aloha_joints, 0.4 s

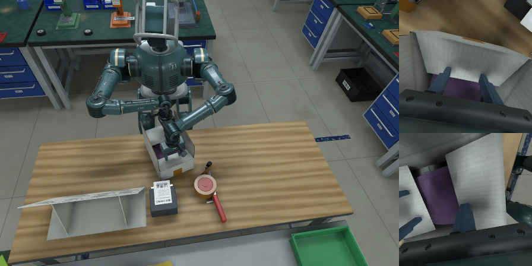R joints 94 13 -95 115 81 -87 -10, 354 16 95, 18 0 -98, -91 -37 -17, 0. L joints 104 17 -111 84 -72 75 83, 485 46 93, -5 -2 -100, 36 -93 0, 60. Torso joints 335. Base. Camera 1177 61 1167, -61 10 -79, 9 99 5
[1.807, 0.291, -1.934, 1.468, -1.255, 1.315, 1.455, 0.55, 1.632, 0.230, -1.659, 2.003, 1.415, -1.517, -0.166, 0.00, 0.335, 0.000, 0.000, 0.000]

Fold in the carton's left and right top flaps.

[1.787, 0.283, -1.940, 1.443, -1.263, 1.305, 1.441, 0.55, 1.617, 0.238, -1.675, 2.031, 1.397, -1.510, -0.144, 0.00, 0.334, 0.000, 0.000, 0.000]
